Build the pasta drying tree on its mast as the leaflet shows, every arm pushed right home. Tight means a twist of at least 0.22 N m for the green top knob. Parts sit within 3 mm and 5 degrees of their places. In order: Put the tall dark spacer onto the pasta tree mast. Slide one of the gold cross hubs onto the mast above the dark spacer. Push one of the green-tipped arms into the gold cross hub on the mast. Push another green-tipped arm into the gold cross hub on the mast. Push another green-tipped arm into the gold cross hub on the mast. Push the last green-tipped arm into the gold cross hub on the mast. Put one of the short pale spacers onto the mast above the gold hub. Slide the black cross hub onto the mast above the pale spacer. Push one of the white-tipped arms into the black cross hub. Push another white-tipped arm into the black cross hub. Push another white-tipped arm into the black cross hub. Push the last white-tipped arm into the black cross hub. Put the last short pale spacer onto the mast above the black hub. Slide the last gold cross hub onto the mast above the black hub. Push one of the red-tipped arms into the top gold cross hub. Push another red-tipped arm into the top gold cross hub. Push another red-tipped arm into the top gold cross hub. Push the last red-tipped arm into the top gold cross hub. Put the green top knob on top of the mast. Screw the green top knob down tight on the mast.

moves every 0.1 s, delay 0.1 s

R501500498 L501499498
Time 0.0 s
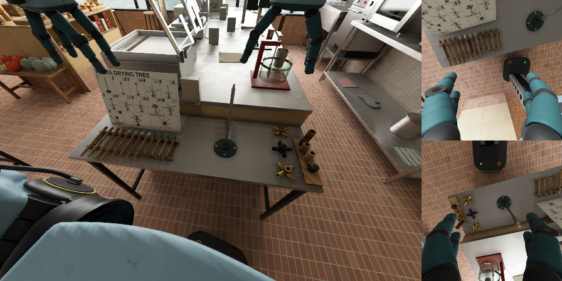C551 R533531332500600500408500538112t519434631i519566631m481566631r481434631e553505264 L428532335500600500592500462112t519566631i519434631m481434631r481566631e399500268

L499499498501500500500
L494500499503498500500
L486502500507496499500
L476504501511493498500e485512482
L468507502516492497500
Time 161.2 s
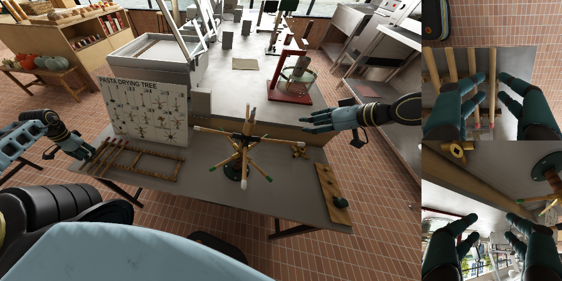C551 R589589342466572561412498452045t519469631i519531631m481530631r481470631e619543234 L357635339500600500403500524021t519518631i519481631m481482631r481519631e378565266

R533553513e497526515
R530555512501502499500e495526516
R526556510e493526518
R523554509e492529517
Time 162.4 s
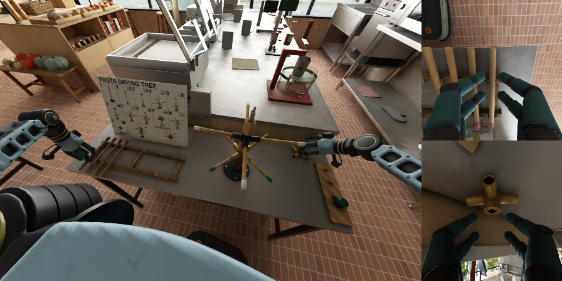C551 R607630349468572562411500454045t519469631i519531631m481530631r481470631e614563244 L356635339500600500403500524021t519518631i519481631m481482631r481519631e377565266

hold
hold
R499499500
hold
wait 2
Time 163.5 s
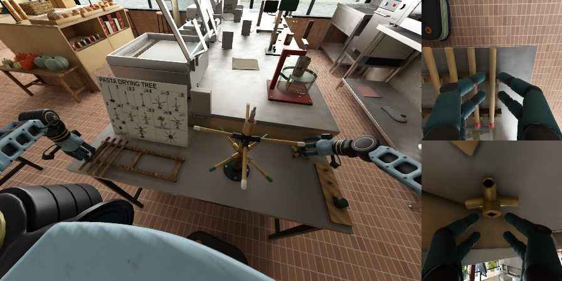C551 R607633349468572561411500454038t519474631i519527631m481527631r481473631e613565245 L357635339500600500403500524021t519518631i519481631m481482631r481519631e377565266

Rt500504500i500495500m500495500r500505500
Rt500504500i500495500m500495500r500505500
Rt500504500i500495500m500495500r500505500
Rt500499500i500499500m500495500r500505500
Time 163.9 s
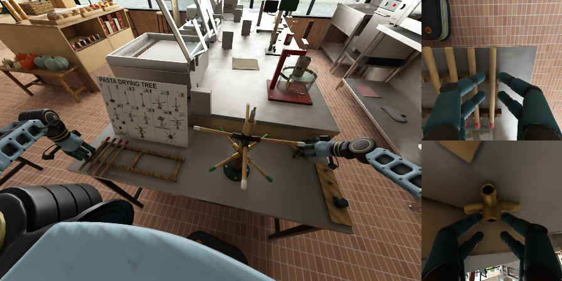C551 R606634349468572561411500454030t519477631i519523631m481521631r481479631e613566245 L356635339500600500403500524021t519518631i519481631m481482631r481519631e377565266

Rt500499500i500501500m500495500r500505500
Rm500495500r500505500
Rm500495500r500505500
Rm500495500r500505500
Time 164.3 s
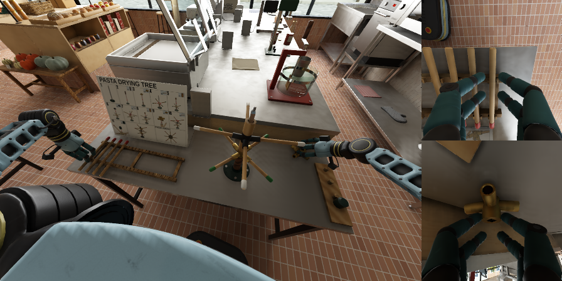C551 R607634349468572561411500454031t519476631i519523631m481516631r481484631e613566245 L357635339500600500403500524021t519518631i519481631m481482631r481519631e378565266

Rm500495500r500505500
Rm500495500r500505500
Rm500495500r500505500
Rm500495500r500505500
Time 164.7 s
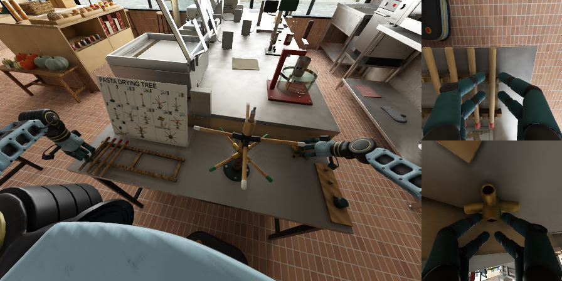C551 R607634349468572561411500454031t519476631i519524631m481510631r481490631e613566245 L357635339500600500403500524021t519518631i519481631m481482631r481519631e377565266

Rm500495500r500505500
Rt500504499i500494498m500495498r500505498
Rt500511497i500484495m500487493r500513493
Rt500502500i500499500m500497500r500503500
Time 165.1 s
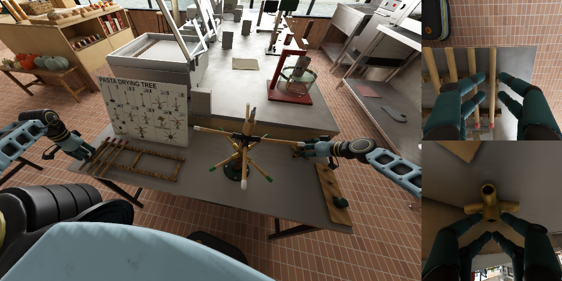C551 R607634349468572561411500454029t519477631i519522631m481507631r481494631e613566245 L356635339500600500403500524021t519518631i519481631m481482631r481519631e377565266

R500498499t500505499i500492498m500491496r500509496
R500493499t500511497i500483494m500482491r500517491
R500485499t500516494i500475490m500476485r500524485
R499471498r500523486
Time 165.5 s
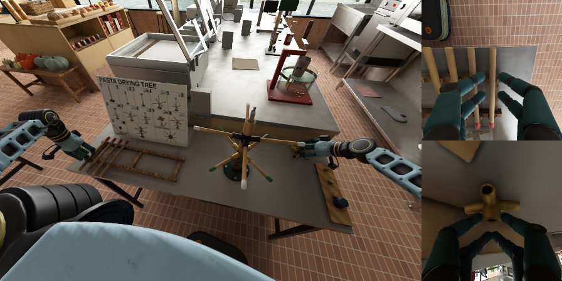C551 R606633349468572562411500454026t519479631i519521631m481506631r481495631e613565244 L356635339500600500403500524021t519518631i519481631m481482631r481519631e377565266

R497457497m500476485r500524486e508474492
R493445496i500476490m500476486e509468491
R489438495e509466489
R486435495e507470487
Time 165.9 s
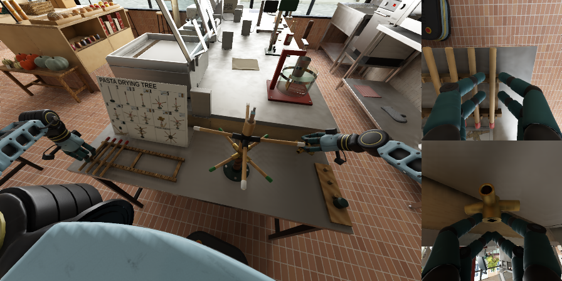C551 R605619349469572562411500454025t519479630i519521631m481505631r481495631e616555241 L356635338500600500403500524021t519518631i519481631m481482631r481519631e377565266

R485433495e504470489
R484432495e502470492
R483433494e501474492
R482433494e499473494
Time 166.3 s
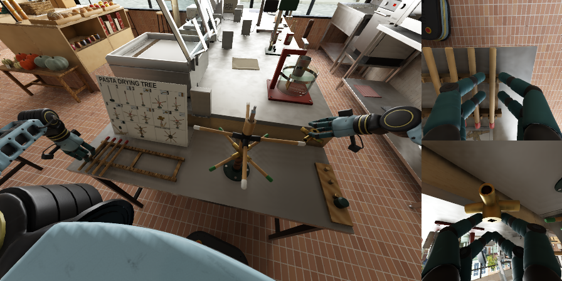C551 R600595347469572562411500455025t519480630i519521631m481505631r481495631e618544237 L356634339500600500403500524021t519518631i519481631m481482631r481519631e377565266

R481434493500499501500e498476495
R477435493e496475498
R473437492e495476499
R466441490500499500500e494476500
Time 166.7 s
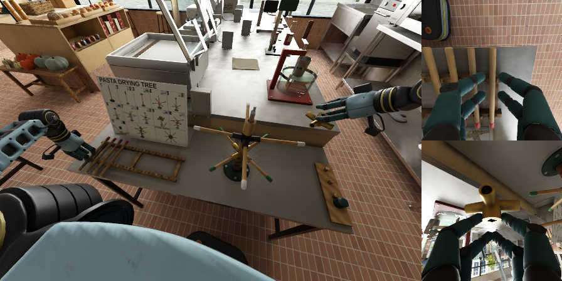C551 R592572345468572562411500454025t519480630i519521631m481505631r481495631e617536235 L356635339500600500403500524021t519518631i519481631m481482631r481519631e377565266

R459446488e493477500
R452453486500499500500e492477501
R447460485e490477502
R443467483e489477503
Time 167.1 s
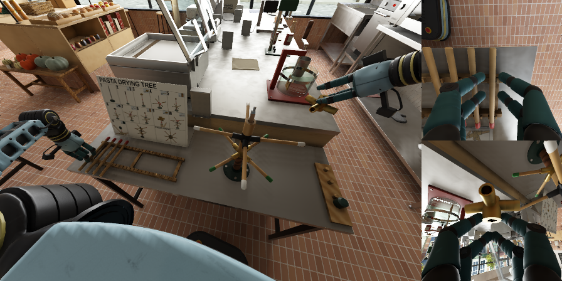C551 R578554342468572562411500454025t519480630i519521631m481505631r481495631e614527235 L357635339500600500403500524021t519518631i519481631m481482631r481519631e377565266

R440474482e488478505
R439479482500499500500e487478507
R438483482e484478509
R437486482e481477511
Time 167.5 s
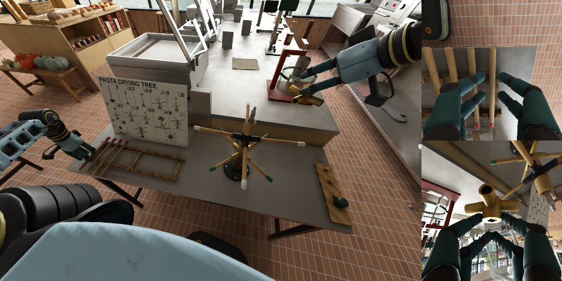C551 R556545336468572562411501453025t519480630i519521631m481505631r481495631e610519237 L357635339500600500403500524021t519518631i519481631m481482631r481519631e378565266

R437487481e478476512
R439488482500499501500e477476512
R446490484e477479511
R462499488
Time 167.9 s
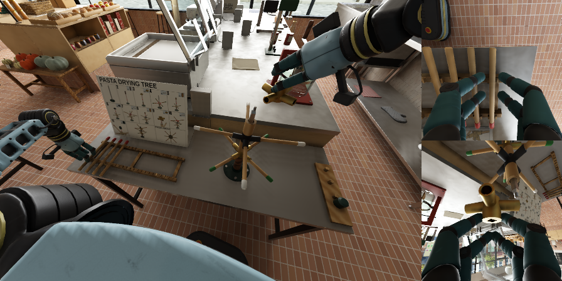C551 R534541331468572561412500453025t519480630i519521631m481505631r481495631e602511241 L357635339500600500403500524021t519518631i519481631m481482631r481519631e378565266

R479506492
R492508496
hold
R501501498500499500500
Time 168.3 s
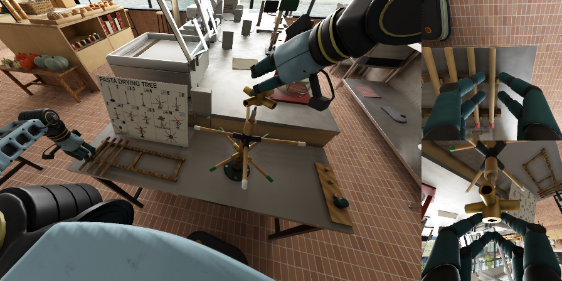C551 R527542329467572561412500453025t519480630i519521631m481505631r481495631e600509242 L357635339500600500403500524021t519518631i519481631m481482631r481519631e378565266

hold
hold
hold
R501501499500502501500
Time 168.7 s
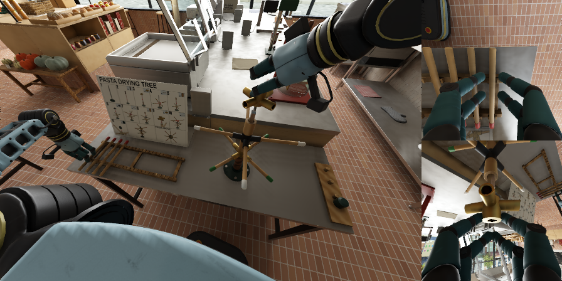C551 R526543329467572561412500452025t519480630i519521631m481505631r481495631e600509242 L357635339500600500403500524021t519518631i519481631m481482631r481519631e378565266

R501504499500503502500
R501506499
R501506499501502501500
R501506498
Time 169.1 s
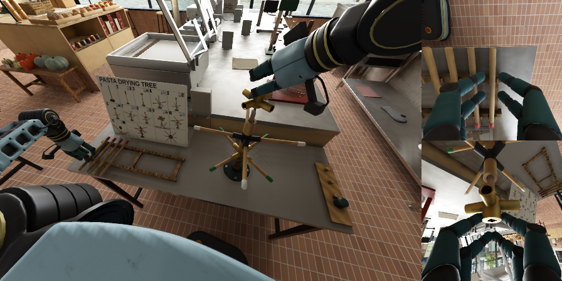C551 R527544329467571562411499455025t519480630i519521631m481505631r481495631e600509242 L357635339500600500403500524021t519518631i519481631m481482631r481519631e378565266

R501506498
R501506498
R501506499
R500506499
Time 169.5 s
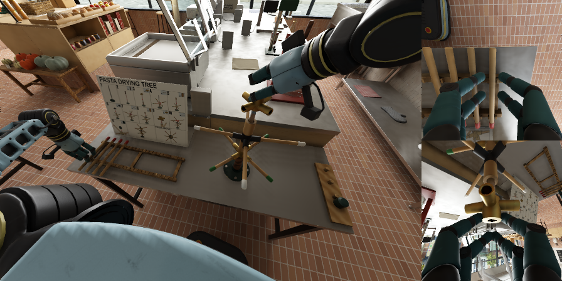C551 R527547329468571563411499455025t519480630i519521631m481505631r481495631e601510242 L357635339500600500403500524021t519518631i519481631m481482631r481519631e378565266

R500506498
R500506498
R501506498
R501506498
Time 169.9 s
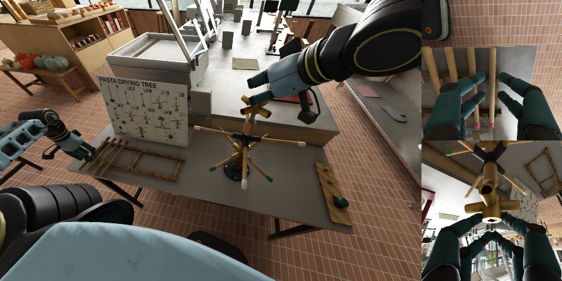C551 R527549329468571563411499455025t519480630i519521631m481505631r481495631e601510242 L357635339500600500403500524021t519518631i519481631m481482631r481519631e378565266

R501506498e499499501
R501506498e499499501
R501506499e499499501
hold
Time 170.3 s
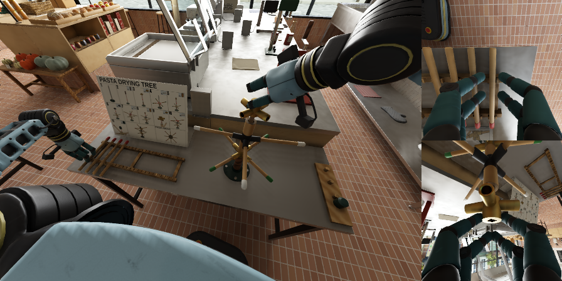C551 R527552329468571563411499455025t519480630i519521631m481505631r481495631e601511242 L357635339500600500403500524021t519518631i519481631m481482631r481519631e378565266

hold
hold
hold
hold
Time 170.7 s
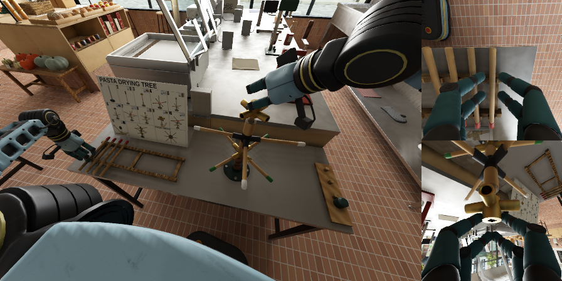C551 R527552329468571563411499455025t519480630i519521631m481505631r481495631e601511243 L357635339500600500403500524021t519518631i519481631m481482631r481519631e378565266

hold
R501500497
hold
hold
hold
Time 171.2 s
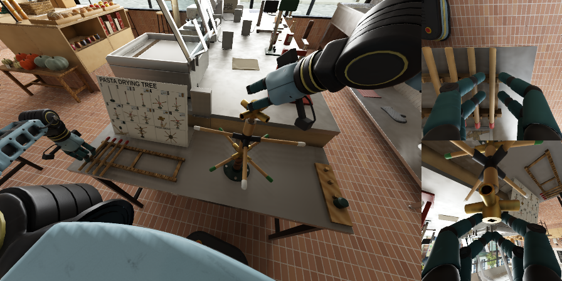C551 R527553329468571563411499455025t519480630i519521631m481505631r481495631e601511242 L357635339500600500403500524021t519518631i519481631m481482631r481519631e378565266

R500505499
R500512499
R501516498
R501515498
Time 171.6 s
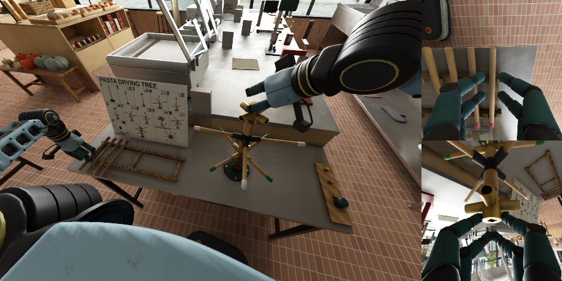C551 R527556329468571563411499455025t519480630i519521631m481505631r481495631e601511243 L357635339500600500403500524021t519518631i519481631m481482631r481519631e378565266

R501510498
hold
hold
hold
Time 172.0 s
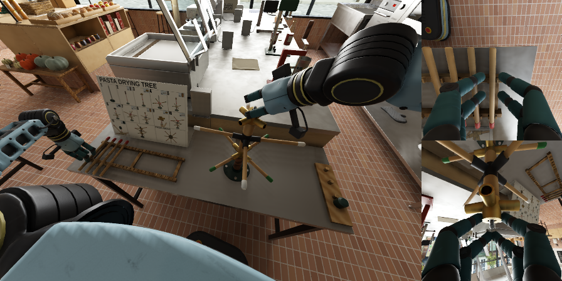C551 R527559329468571563411499455025t519480630i519521631m481505631r481495631e602512243 L357635339500600500403500524021t519518631i519481631m481482631r481519631e378565266

Rt500507498i500487496m500487494r500512494 L499503498
Rt500501500i500501500m500501500r500501500 L499508498t500495500i500505500m500504500r500495500
Rt500498500i500502500m500502500r500498500 L499511498
Rt500496500i500504500m500504500r500496500 L500511498t500495500i500505500m500504500r500495500
Rt500489500i500510500m500515500r500484500 L500507499t500495500i500505500m500504500r500495500
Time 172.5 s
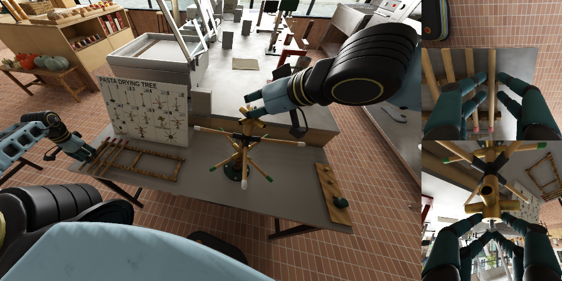C551 R527559329468571563411499455030t519478631i519523631m481508632r481493631e602512243 L356638338500600500403500524013t519514631i519485631m481485631r481515631e378565267

Rt500486500i500514500m500522500r500477500 Lt500495500i500505500m500504500r500495500
Rt500493500i500508500 Lt500499500i500501500m500504500r500495500
Rt500501500i500501500m500512499 Lt500496498i500507497m500505498r500494497
Ri500497500 Lt500488494i500519491m500517492r500482491
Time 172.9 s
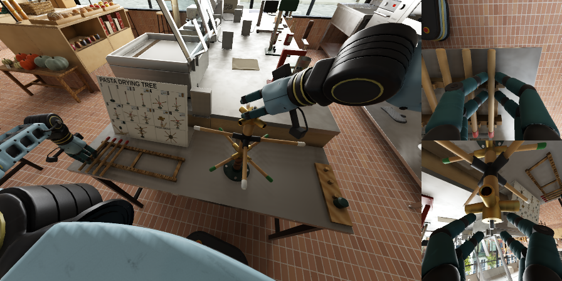C551 R527559329468571563411499455052t519466631i519534631m481527632r481473631e601512244 L356639339500600500403500524009t519512632i519487632m481487631r481512632e378565267

R501499498 L501498499t500480490i500530483m500528484r500472483
R503498493 L501493499t500479488i500532480m500530481r500469480
R507497486 L502485498500501500500t500480489m500530482r500470481
R514495474500501500500e512500477 L507472499
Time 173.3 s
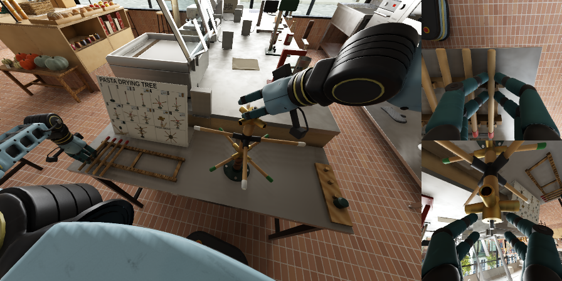C551 R527558328468571563411499455046t519470631i519531631m481530631r481470631e603512242 L356638338500600500403500524005t519510630i519488631m481489630r481510630e378565266

R522494465499502500500r500501500e517502468 L515461500500502500500
R531496464497508499500t500505499i500491498m500491498r500509498e517502465 L528455501500504500500
R539501470494514498500t500502500i500497500m500498500r500502500e513502469 L541455502501505499500e499500493
R542505478492519497500t500507499i500488498m500488498r500512498 L551460504501506499500e500501496
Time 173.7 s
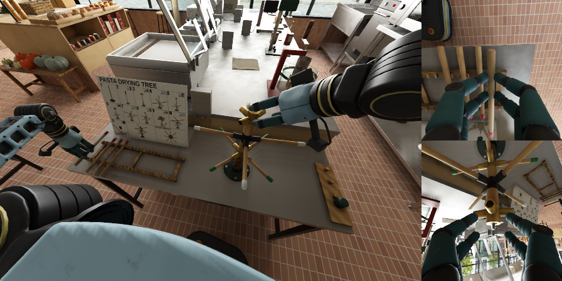C551 R535557317472572563408499460040t519472630i519528630m481527630r481473631e609513230 L363626339500600501404500527005t519510630i519489631m481489630r481510630e377564263

R543508483491521497500t500499501i500501501m500502501r500498501 L557466505501506499500e500500501
R542508484491522497500t500499501 L561470505500507499500e500498506
R543508484491522498500i500505501r500494501 L563472505500507499500e500497511
R544507484491523498500 L564473504500507499500e500494514
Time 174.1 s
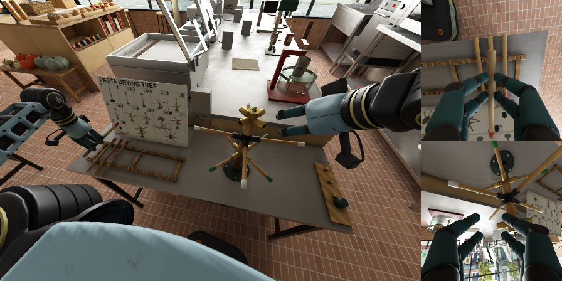C551 R550560311489579560401498484037t519473631i519526631m481526631r481474631e611514223 L382614341500600502406499535005t519510630i519489631m481489630r481510630e377564264

R544508485491523499500 L564474504501507499500e501493519
R543508485491523499500 L563474504501507499500e502491523
R543508485491522500500 L563474505500507499500e503489528
R543508485492522501500 L563473505500507498500
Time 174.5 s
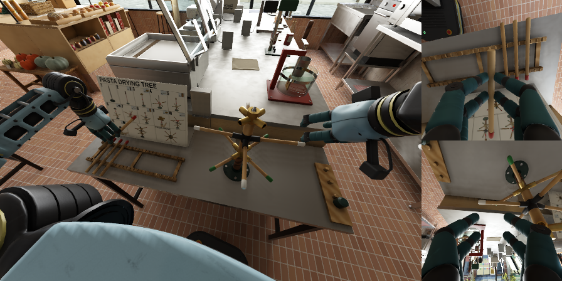C551 R565563306504585553401498511039t519472631i519528631m481528631r481472631e613516218 L404605343500600503409499542005t519510630i519489631m481489630r481510630e378561272

R543509485492522501500e509516493 L564473505500507498500
R542510486492522502500 L564473505501506498500
R541512486491523502500 L564473505501506499500
R539515487492523503500 L564474504501507499500
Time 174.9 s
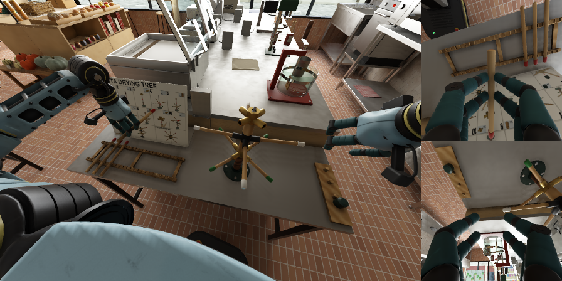C551 R580566301514590542407498536040t519472631i519528631m481528631r481472631e616522214 L426596345501600503413499549005t519510630i519489631m481489630r481510630e381554284

R537518488492522503500 L563474504501507499500
R534522488492522504500 L563474504501507498500
R533524489493522504500e506517500 L563474505501506498500
R530527489493522504500 L564473505501507498500e534469538
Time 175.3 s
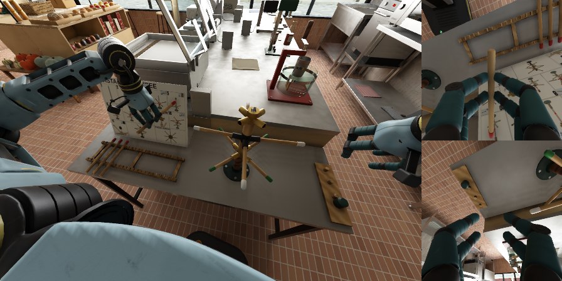C551 R593573296519594528420499560040t519472631i519528631m481528631r481472631e618527213 L448587347502600504417499556005t519510630i519489631m481489630r481510630e389544299

R529529490494522505500 L564473505501507498500e539468536
R526533491494522505500e505517501 L563473504501507499500e543468534
R524535491495522506500e505518501 L563474504501506499500e546471530
R522538492495521506500e505519503 L563474504501506498500t500481491i500532480
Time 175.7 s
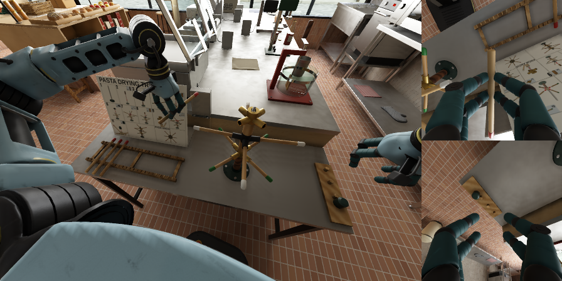C551 R603584293519597516438499579040t519472631i519528631m481528631r481472631e619533213 L469577348503600505422499563005t519510630i519489631m481489630r481510630e404533311

R521539492496521507500e505520500 L563474505501506498500
R521540492496521507500 L563474505501507498500
R521540492497522507500 L563474505501507498500
R520540493497522507500 L564476505501507498500
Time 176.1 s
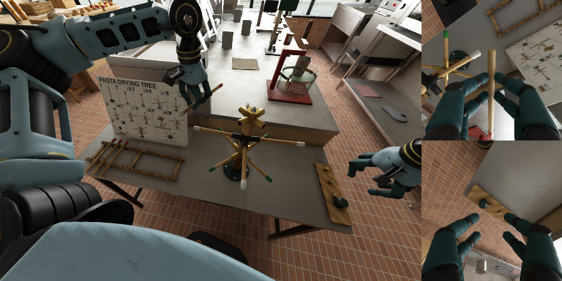C551 R610598290513599506461500592040t519472631i519528631m481528631r481472631e621539213 L491568350504600505427500568005t519510630i519489631m481489630r481510630e422525318

R520540493498521507500 L564478505501507498500
R519542493499520508500 L565484507502507499500
R518545493499519507500 L566489508502507499500
R514546494500515506500 L567494506502506498500
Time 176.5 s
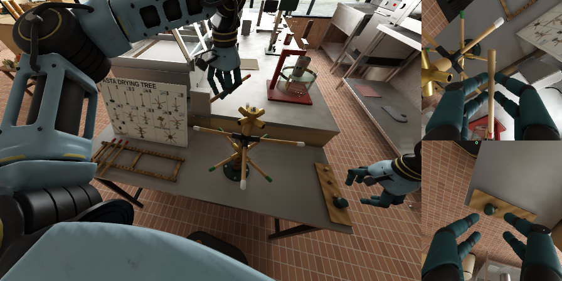C551 R617613288504600501486500599040t519472631i519528631m481528631r481472631e621544213 L514561353505600505433500574005t519510630i519489631m481489630r481510630e445522320

R509545495500510503500e501514507 L567497501502506498500
R504536497501506502500e501515505 L565499492502507498500
R500525499e501513504 L562500483502507498500
R499513499e500508503 L556501475502506498500
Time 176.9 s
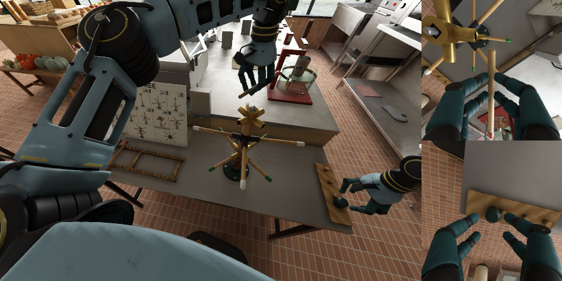C551 R620628287500600500499500600040t519472631i519528631m481528631r481472631e621548214 L537560352507600505439500579005t519510630i519489631m481489630r481510630e468523315

Re500503502 L547503472501505498500
L527506476501504498500
L508508482
L497507490
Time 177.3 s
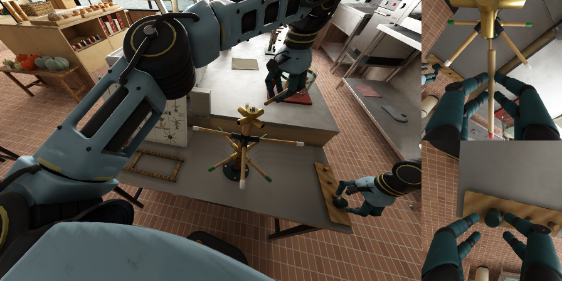C551 R620631287499600500499500600040t519472631i519528631m481528631r481472631e621550214 L552562344508600505444500583005t519510630i519489631m481489630r481510630e477524312

hold
hold
hold
hold
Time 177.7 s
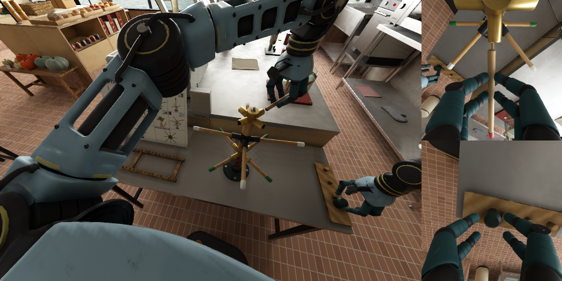C551 R620631287500600500499500600040t519472631i519528631m481528631r481472631e622550214 L551564342509599506444500583005t519510630i519489631m481489630r481510630e476524312

hold
R497498500 L497500500
L496500500
R497499500 L496500500
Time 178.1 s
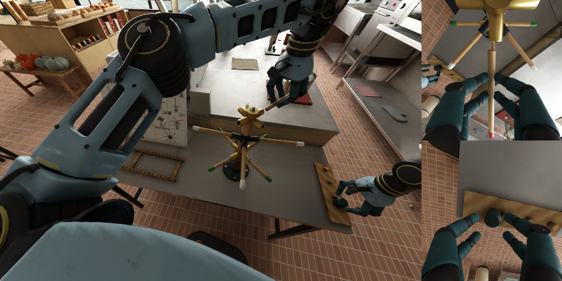C551 R620631287500600500499500600040t519472631i519528631m481528631r481472631e621550214 L551564342509599506444500583005t519510630i519489631m481489630r481510630e475524313

R498499500
hold
hold
hold
L496500499
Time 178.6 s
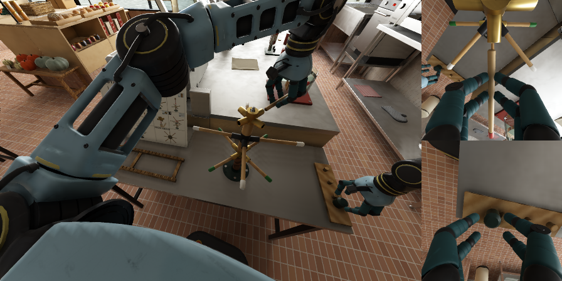C551 R620630287500600500499500600040t519472631i519528631m481528631r481472631e621550214 L551564343509599506444500583005t519510630i519489631m481489630r481510630e475524313

L494501498
L492501497
L492501496
L492500495
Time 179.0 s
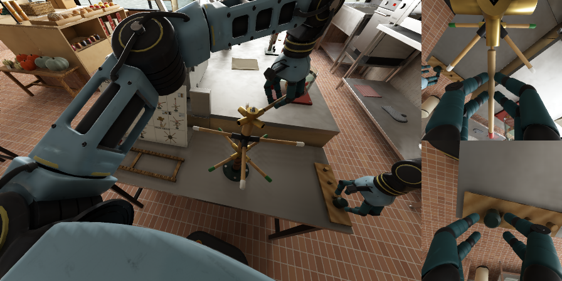C551 R620630287499600500499500600040t519472631i519528631m481528631r481472631e621550214 L549564342509599506444500583005t519510630i519489631m481489630r481510630e472524314

L492500495
L493500495
L492500496
L492500496
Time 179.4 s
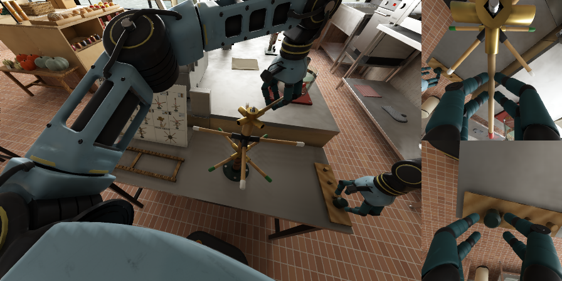C551 R620630287499600500499500600040t519472631i519528631m481528631r481472631e621550214 L547565341509599506444500583005t519510630i519489631m481489630r481510630e469523315

L492500495
L493500495
L493500495
L493500495
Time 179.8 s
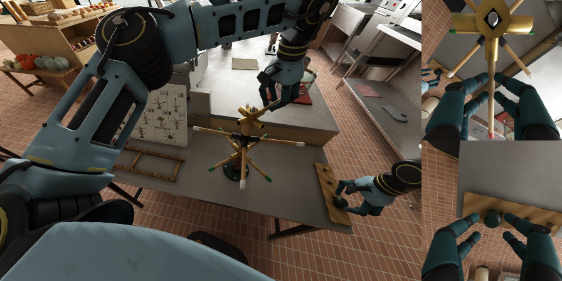C551 R620630287499600500499500600040t519472631i519528631m481528631r481472631e621550214 L545565339509599506444500583005t519510630i519489631m481489630r481510630e467523316

L492500496
L492500495
L492500495t499481490i500532479m500530481r500471482
L493500495
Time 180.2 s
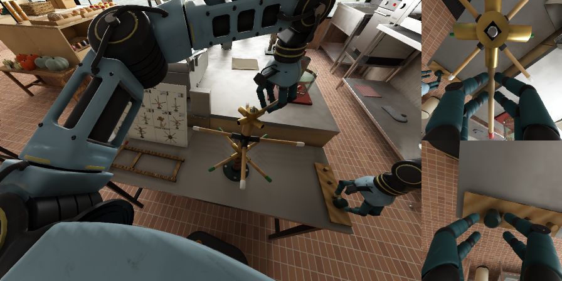C551 R620630287499600500499500600040t519472631i519528631m481528631r481472631e621550214 L543565338509599506444500583005t519510630i519489631m481489630r481510630e464522317

L493500495
L493500496
L492499495
L498498499
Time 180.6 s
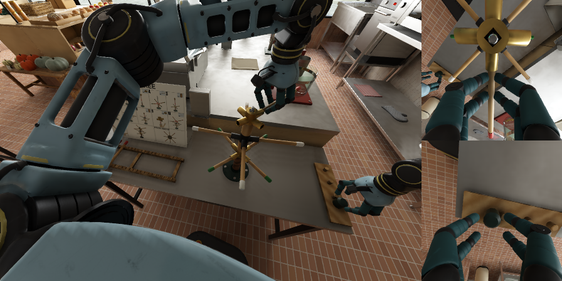C551 R619631287499600500499500600040t519472631i519528631m481528631r481472631e620549214 L541565337509599506444500583005t518510630i519489631m481489630r481510630e461522317

L498498499
hold
hold
hold
